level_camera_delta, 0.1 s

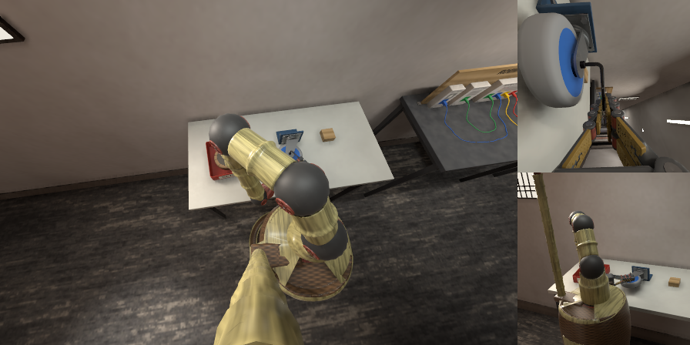R 216 790 361, 77 0 64, 0 -100 -1, 5. Camera 1731, 0 93 36, 100 0 0

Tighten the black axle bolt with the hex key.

R492500496501511500495
